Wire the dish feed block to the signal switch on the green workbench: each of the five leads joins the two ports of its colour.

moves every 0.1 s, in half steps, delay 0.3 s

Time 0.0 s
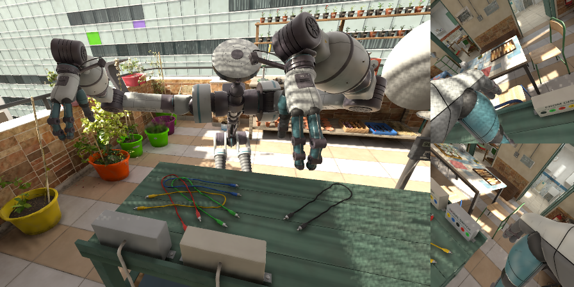C528 R382559405500600499502499400119t521486652i530630654m506630655e354570520 L543557350500600499498501600119t522514652i530370654m506370654e635551428

hold
Ri499500500m500498500
Ri497500500m500476498
Ri494500500m501446482
Ri493500499m502434454
Rm502452449
Rm502479464
Rm501495485
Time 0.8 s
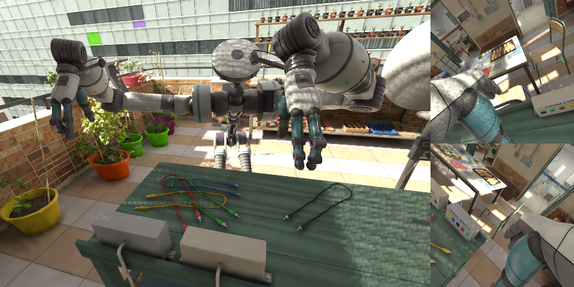C528 R382559405500600499502499400095t521486652i524628654m507575634e354570520 L543557350500600500498500600119t522514652i530370654m506370654e635551428

Rm500498492
Rm500500494
R500496500 L500496500e496506495
R498486501e501484504 L498486501e491514489
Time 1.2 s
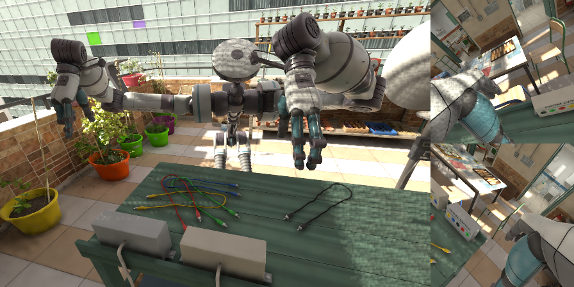C528 R382559405500600499502499400083t521486652i522625654m508554597e354571520 L543557350500600500498500600119t522514652i530370654m506370654e635551428

R500472503e501468507 L500472503e485512486
R500460503e501454510 L501460502e482504486
R501450502e502438514 L501448502e479492489
R501446502e503432516 L501446502e477488489
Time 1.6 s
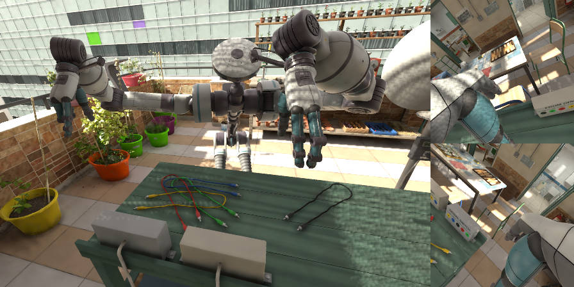C528 R382557405501600499502499400083t521486652i522625654m508554593e354567521 L543554350500600500498500600119t522514652i530370654m506370654e633553426

R500448500e503434516 L498448501499500498500e479482492
R500452500e503440513 L500452500e483476493
R499460498497500500500e502450511 L499458498e487476498
R500460500e501454510 L499462498e487476498
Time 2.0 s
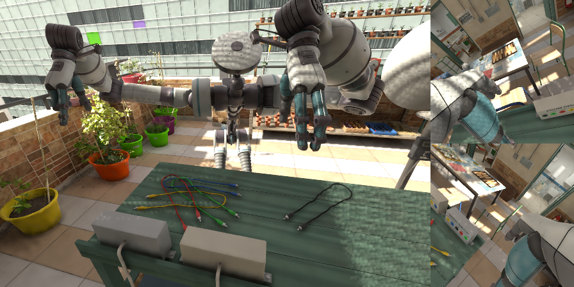C528 R382546405500600499502499400083t521486652i522625654m508554593e355553523 L543543351499600499498501600119t522514652i530370654m506370654e629551424

R498458501e501450510 L500458500e489474499
R498452501e502440509 L500450503e487470498
R500450500e502438509 L501450502e486468499
R501448502e504436510 L498450501e486466499
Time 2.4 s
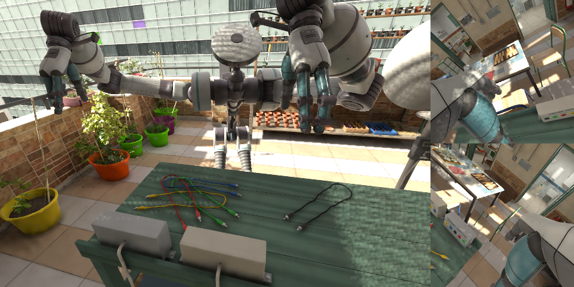C528 R382537405500600498502498400083t521486652i522625654m508554593e356543526 L543535351500600499498501600119t522514652i530370654m506370654e626546424

R500454500e504440510 L500454500e487468501
R500456500e504442510 L499456498e487470501
R500458500e502444509 L500458500e487474501
R500456500e502442509 L499456498e486472502
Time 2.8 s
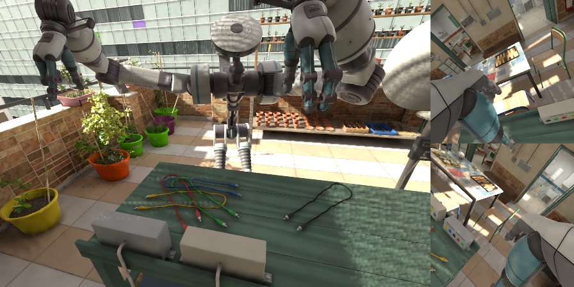C528 R382527406500600498502498400083t521486652i522625654m508554593e356530528 L543524351500600499498501600119t522514652i530370654m506370654e623539423

R500454500e504438510 L500454500e483472502
R499460498e504440510 L500462500e483478502
R499472498e502448509 L500474497e484486503
R500488497502500499500e500464506 Le484498500
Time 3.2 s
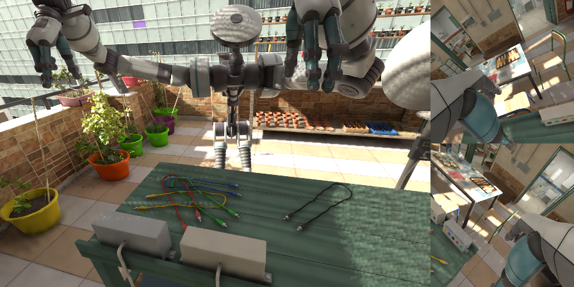C528 R382518405500600498502498400083t521486652i522625654m508554593e357517530 L543515351500600499498501600119t522514652i530370654m506370654e620533424

R500500494e500482500 L499502496
Re500498497 L499508496e492514497
hold
L500494500500500500500
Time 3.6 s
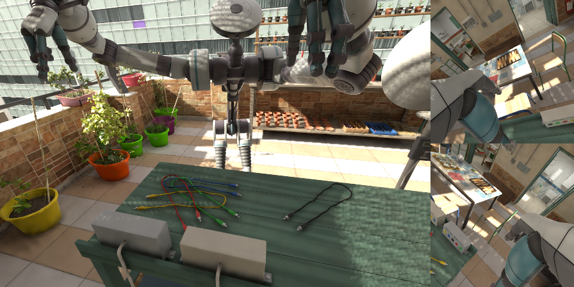C528 R383515405501600499502499400083t521486652i522625654m508554593e357509531 L543512350500600499498501600119t522514652i530370654m506370654e617532424

hold
hold
B500501500
R500500500501500502500 B499505501
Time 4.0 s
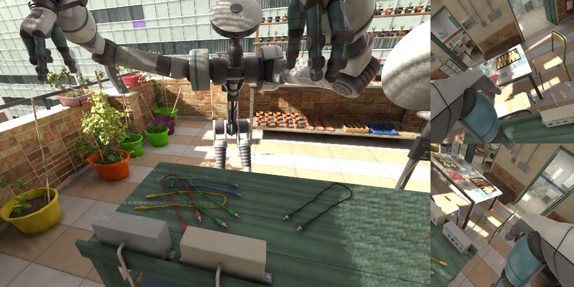C528 R382515404501600499502499400083t521486652i522625654m508554593e357510531 L543513350500600499498501600119t522514652i530370654m506370654e617533423

B499510501
B498515502
B497519503
B496524504
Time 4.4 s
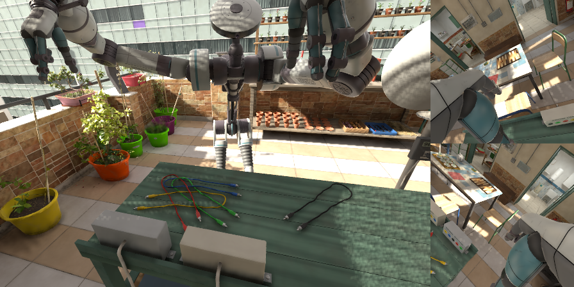C528 R384516405501600500502500400083t521486652i522625654m508554593e359509531 L544513350500600499498501600119t522514652i530370654m506370654e619533424

B496528504
B495531504
B495534505
B494536505
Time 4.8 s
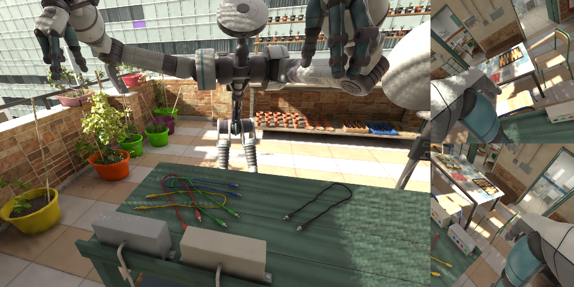C528 R393515405500600500503500400083t521486652i522625654m508554593e365509531 L554513352500600499497501600119t522514652i530370654m506370654e626533426

B494538505
B494540505
B494541506
B494541506
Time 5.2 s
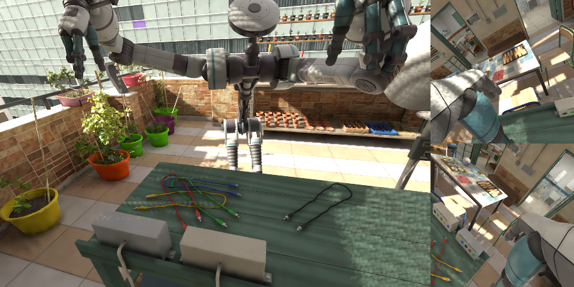C528 R411515406500600500505500400083t521486652i522625654m508554593e383509531 L573513355500600499496501600119t522514652i530370654m506370654e645533430

B494540506
B494539506
B494537505
B495535505
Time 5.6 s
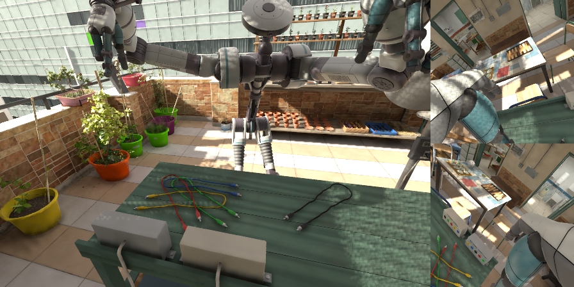C528 R430515407500600500506500400083t521486652i522625654m508554593e400509532 L593513359500600499494501600119t522514652i530370654m506370654e663533435

B495533504
B496530504
B496526504
B497521504
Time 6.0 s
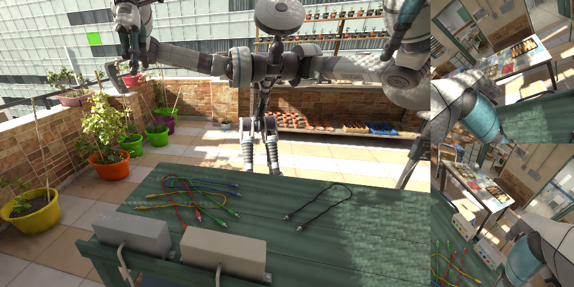C528 R447515408500600500508499400083t521486652i522625654m508554593e415509532 L610512362500600499493501600119t522514652i530370654m506370654e679533439

B497517503
B498513501
B499508501
R497500500
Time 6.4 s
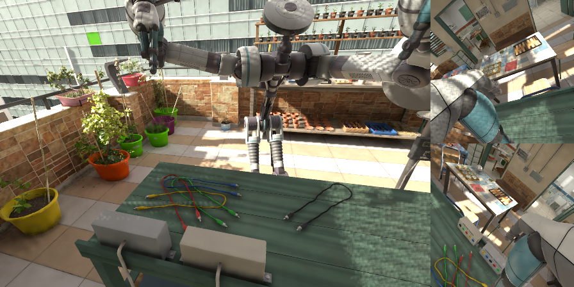C528 R458515409500600500509500400083t521486652i522625654m508554593e424509533 L622513364500600499492501600119t522514652i530370654m506370654e690533442

hold
hold
hold
hold
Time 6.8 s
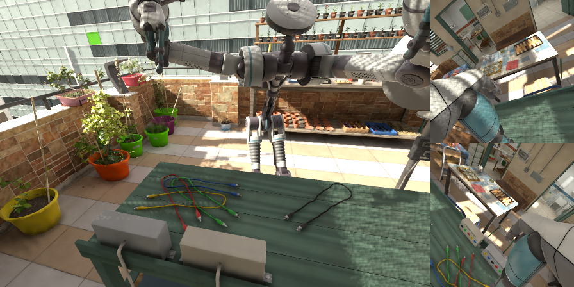C528 R460515409500600499509499400083t521486652i522625654m508554593e426509533 L624513365500600499492501600119t522514652i530370654m506370654e692533443

hold
hold
hold
hold
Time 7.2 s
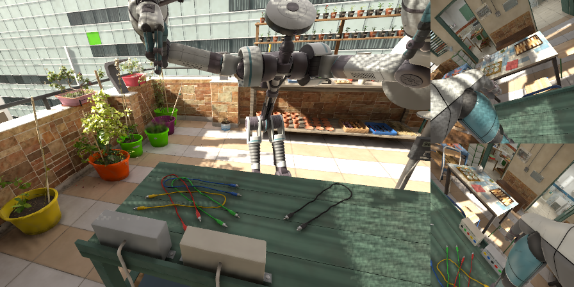C528 R459515409500600500509500400083t521486652i522625654m508554593e426509533 L624512365500600499492501600119t522514652i530370654m506370654e692533443

hold
Ri499499500 L500500503
Rt500503501i499496500 L501504510500502500500e512500505
Rt500507501i500493500 L500512521500506500500e526500512
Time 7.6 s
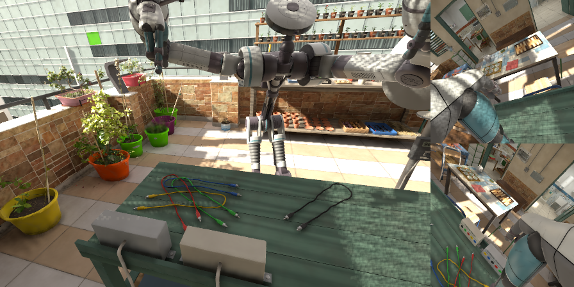C528 R459515409500600500509500400083t521486652i522625654m508554593e426509533 L624513365500600499492501600119t522514652i530370654m506370654e692533443

Rt500510501i500493499 L502524541500514500500e554500525
Rt500511501i500493499 L499532559500524500500e576496537
Rt500510500i500493499 L502544578501536502500e590498548
Rt500510500i500492500 L501548589501544502500e586518549
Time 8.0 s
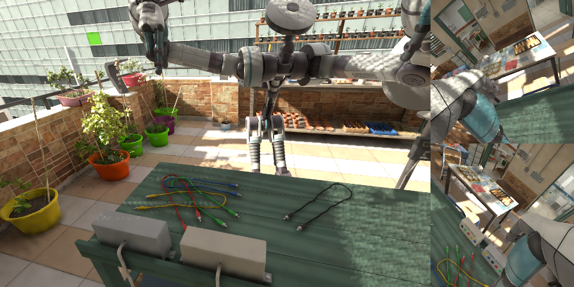C528 R459515409500600499509499400071t522493653i522616655m508554593e426509533 L623515369500600499496501600119t522514652i530370654m506370654e697533445

Rt500511500i500490496 L501552592504550502500e574542544
Rt500509498i501490490 L499554589504554502500
Rt500510492i502490485 L499550586504554502500
Rt502510486i503491485 L499550589503554500500
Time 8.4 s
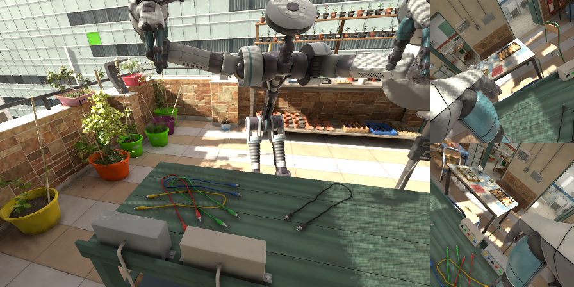C528 R460515409500600499509499400053t522506653i521605654m508554593e426509533 L624524386501600498524501597119t522514652i530370654m506370654e714536455

Rt502510482i502491490 L498552592503554500500
Rt502507487i502491496 L500552594504550502500
Rt500507493i501491499 L500548585504542502500
Rt500508498i501495500 L500542572503532500500
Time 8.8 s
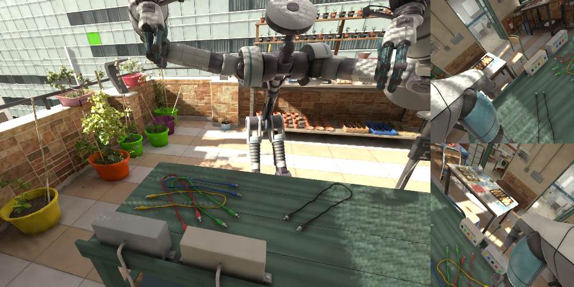C528 R459515409500600499509499400032t524520640i525591636m508554593e426509533 L623535403501600499558500581119t522514652i530370654m506370654e723547462

Rt500510500i500496500 L498530552503520500500
R499500498t500506500i500500501 L499520533503512500500
Rt501502499i501493498m500500498 L499508514
Rt500497500i500499500m500500499
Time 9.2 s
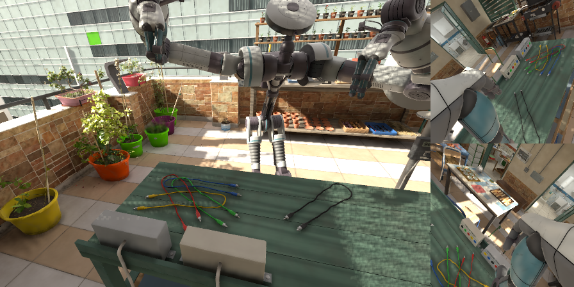C528 R460515409500600499509499400020t524528633i526583635m508554593e426509533 L623542417501600499574500567119t522514652i530370654m506370654e728554467

Rt500500501m500500501
Rt500502500i500499500m500500501
Rt501511496i502490496m500500497
Rt500502499i500501500m501500500
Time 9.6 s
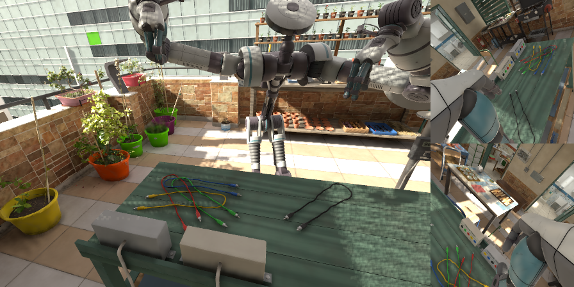C528 R459515409500600500509500400015t524531633i526580635m508554592e426509533 L623544420501600500577500564119t522514652i530370654m506370654e730556469

Rm500500501
R497504497498502501500
R495506494498502504500
R494510490497504505500t500499501
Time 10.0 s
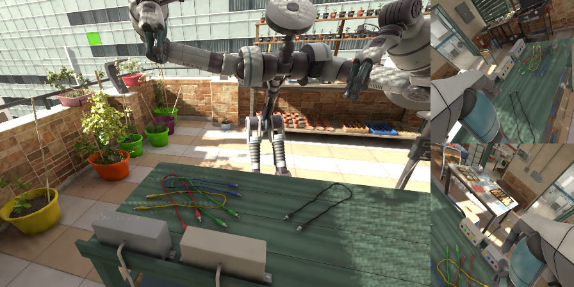C528 R459515409500600500509500400010t525536632i526579634m509554592e426509533 L623544420501600500577500564119t522514652i530370654m506370654e730556469

R492512488495504507500
R491516487494506508500e500500503
R488516484494506511500e500498506
R488516481492506512500e500498506
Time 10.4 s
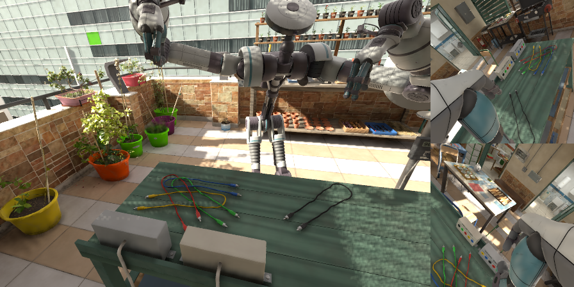C528 R458516407497600498506498400013t524535633i526581635m508554593e426509533 L623544420501600500577500564119t522514652i530370654m506370654e730556469

R487518479491506514500e498502504
R486520478489506515500e500500506
R487522477488504516500e498504507
R486522475486504518500e498504507
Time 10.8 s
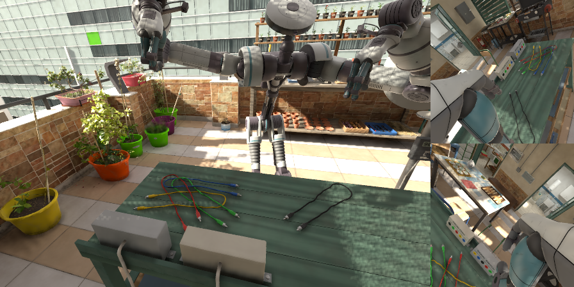C528 R455520403489599493502493400013t524535633i526581635m508554593e426509533 L623544420501600500577500564119t522514652i530370654m506370654e730556469

R486522475485504519500e498504507
R489520475483502520500e498504507
R492518473482500521500e497508508
R493512471479496524500e497508508
